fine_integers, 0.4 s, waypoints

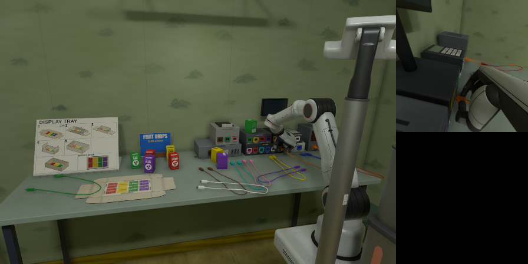R 774 -185 850, 43 -5 -90, -13 -99 -1, 3, tips 21 49 153, 26 81 158, 9 64 88, -15 62 79, -31 60 72. Base. Camera -563 670 1391, 94 -21 -27, -21 -98 1
77445,-18509,85000,30386,-1966,6963,255,2134,4904,15336,2550,8145,15755,893,6432,8838,-1455,6189,7914,-3136,5995,7196,0,0,0

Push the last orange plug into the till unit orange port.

78017,-18337,84929,30113,-2060,6845,35,2761,7270,14157,3063,5709,14217,892,6431,8767,-1472,6202,7868,-3060,5989,7234,25,11,4
